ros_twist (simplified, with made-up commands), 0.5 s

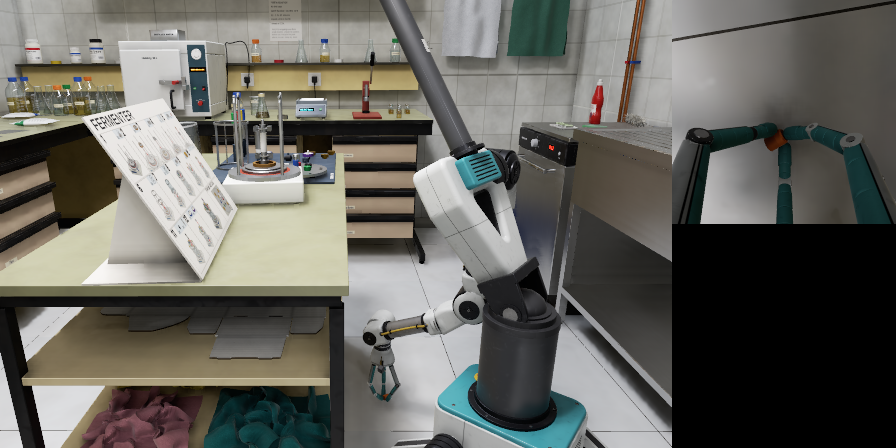R 514 -230 42, -2 -4 -100, 100 3 -2, 10, tips 0 -15 199, 5 3 199, -11 8 200. Base. Camera -327 1021 1157, 61 -73 -30, -77 -64 0

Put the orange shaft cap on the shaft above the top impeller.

twist: {linear: {x: -0.120, y: -0.126, z: 0.100}, angular: {x: 0.02, y: -0.01, z: -0.10}}
gripper: {position: 0.000}
thumb: {thumb_x: 0.000, thumb_y: 0.000, thumb_z: 0.000}
index: {index_x: 0.000, index_y: 0.000, index_z: 0.000}
middle: {middle_x: 0.000, middle_y: -0.003, middle_z: -0.001}
cmd_vel: {linear: {x: 0.000, y: 0.000}, angular: {z: 0.000}}
